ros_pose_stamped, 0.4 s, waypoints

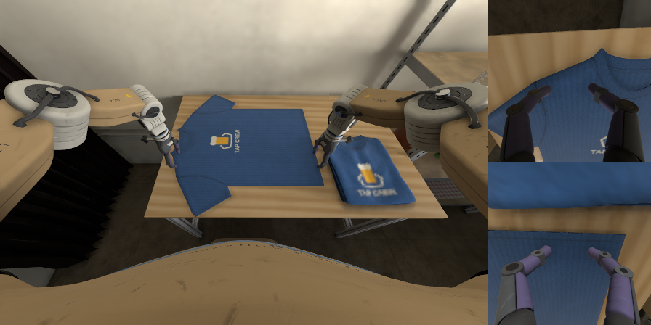R 490 -322 47, 0 0 -100, -100 1 0, 57, tips 0 -37 146, 0 37 146. L 491 301 47, 0 0 -100, 100 -1 0, 58, tips 0 38 146, 0 -37 146. Base. Head 0 57. Camera 89 0 645, 54 0 -84, 0 -100 0
right_pose: {position: {x: 0.4896, y: -0.3218, z: 0.0467}, orientation: {x: 0.704, y: -0.710, z: -0.001, w: 0.000}}
right_gripper: {position: 0.0574}
right_thumb: {thumb_x: 0.0000, thumb_y: -0.0374, thumb_z: 0.1459}
right_index: {index_x: 0.0000, index_y: 0.0366, index_z: 0.1464}
left_pose: {position: {x: 0.4908, y: 0.3013, z: 0.0473}, orientation: {x: 0.709, y: 0.705, z: -0.001, w: 0.000}}
left_gripper: {position: 0.0581}
left_thumb: {thumb_x: 0.0000, thumb_y: 0.0378, thumb_z: 0.1460}
left_index: {index_x: 0.0000, index_y: -0.0369, index_z: 0.1465}
base: {forward: 0.0000, left: 0.0000, turn_left: 0.000}
head: {pan: 0.000, tilt: 1.000}

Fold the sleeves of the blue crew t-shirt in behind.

right_pose: {position: {x: 0.4893, y: -0.3222, z: 0.0173}, orientation: {x: 0.704, y: -0.710, z: 0.000, w: 0.000}}
right_gripper: {position: 0.0580}
right_thumb: {thumb_x: 0.0000, thumb_y: -0.0377, thumb_z: 0.1460}
right_index: {index_x: 0.0000, index_y: 0.0369, index_z: 0.1465}
left_pose: {position: {x: 0.4911, y: 0.3010, z: 0.0184}, orientation: {x: 0.710, y: 0.705, z: 0.000, w: 0.000}}
left_gripper: {position: 0.0579}
left_thumb: {thumb_x: 0.0000, thumb_y: 0.0373, thumb_z: 0.1460}
